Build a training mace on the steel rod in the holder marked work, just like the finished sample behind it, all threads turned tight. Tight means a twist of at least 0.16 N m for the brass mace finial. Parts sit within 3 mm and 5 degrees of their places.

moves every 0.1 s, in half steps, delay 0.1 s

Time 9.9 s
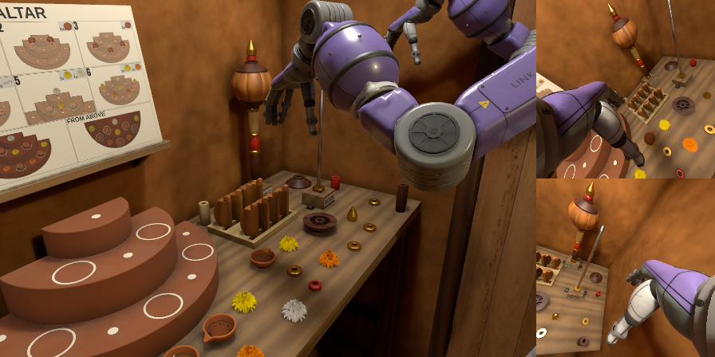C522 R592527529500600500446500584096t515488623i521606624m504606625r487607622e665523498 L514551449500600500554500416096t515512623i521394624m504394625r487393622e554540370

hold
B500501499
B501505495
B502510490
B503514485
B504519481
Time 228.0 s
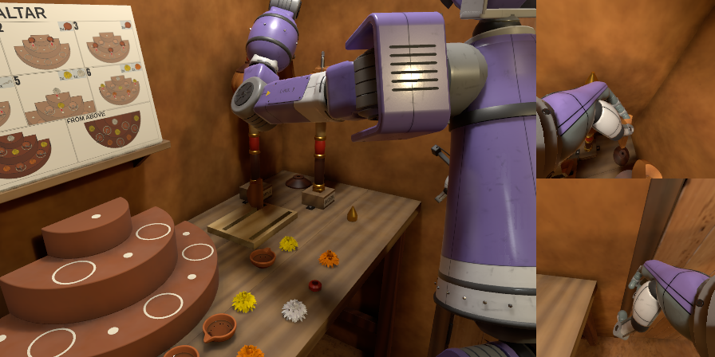C522 R629624510474591531577500564030t516516607i516578608m506543574r490540566e693568459 L518526555549567555580489441001t516465624i517441625m507455563r490457555e495543463

L511506491
hold
hold
hold
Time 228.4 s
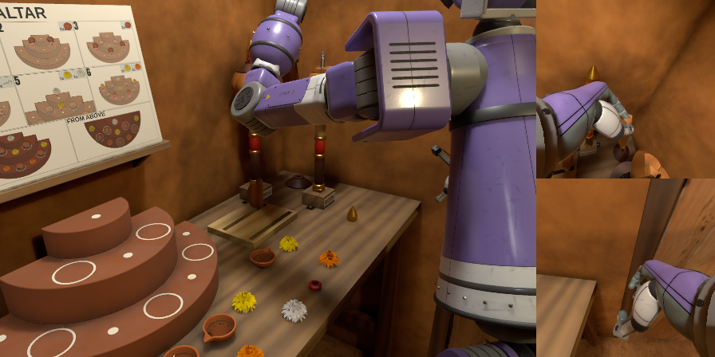C522 R629624510474591531577500564030t516516607i516578608m506543574r490540566e693568458 L520527554549567555580489442001t516464624i517441625m507455563r490457555e495545462

hold
L510500490497498494500
L520502478493496490500
L527504474494496492500
L532502475497498494500
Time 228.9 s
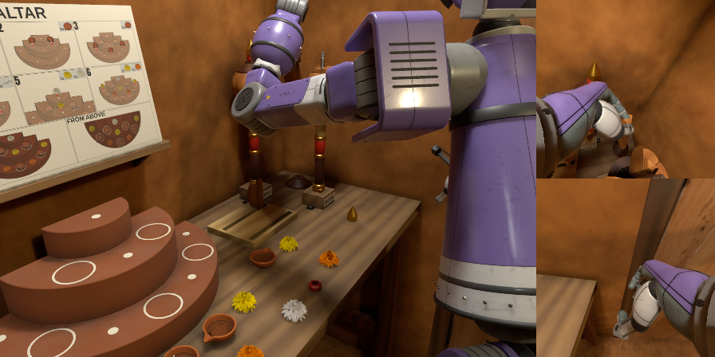C522 R629624510474591531577500564030t516516607i516578608m506543574r490540566e693568458 L522527551551567554581484443001t516464624i517441625m507455563r490457555e496546462

L533502476
L532500481
L525502488
L518504492
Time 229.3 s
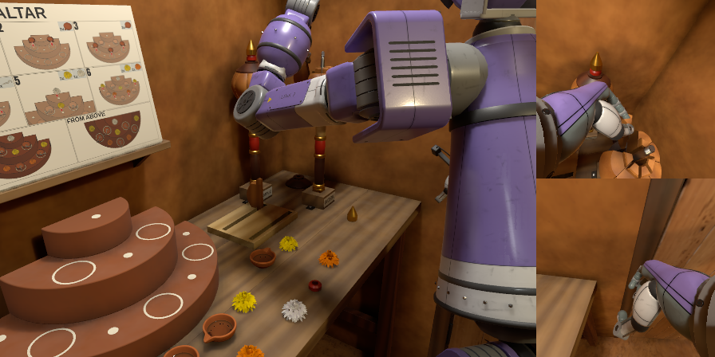C522 R629624510474591531577500564030t516516607i516578608m506543574r490540566e693568458 L528528547552566554581482444001t516464624i517441625m507455563r490457555e497547463

L510506498
L503506500
L496506499
L491504495
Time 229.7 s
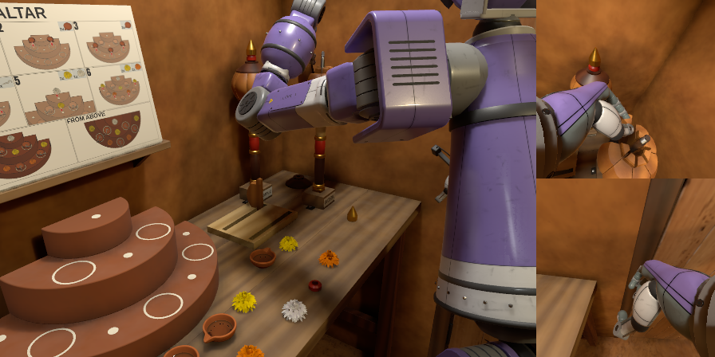C522 R629624510474591531577500564030t516516607i516578608m506543574r490540566e693568458 L531529546552566554581482444001t516464624i517441625m507455563r490457555e497548463

L490504496
L491504497
L496506499
L500506500
